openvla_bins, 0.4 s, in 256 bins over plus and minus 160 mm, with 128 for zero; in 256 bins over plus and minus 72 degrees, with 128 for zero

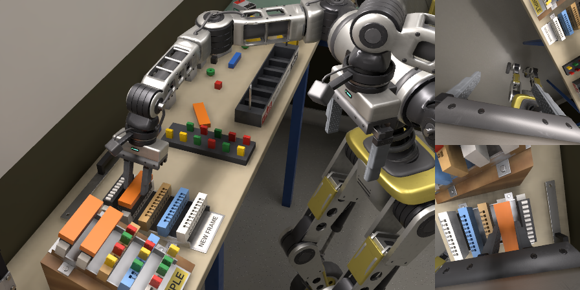R -180 91 1132, -16 86 48, -93 -30 22, 30. L 208 5 796, 0 77 64, -32 -61 73, 110. Base. Camera 1735, 0 -77 -64

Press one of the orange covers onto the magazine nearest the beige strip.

127 138 135 126 134 122 0 128 128 128 128 128 128 255 128 128 128
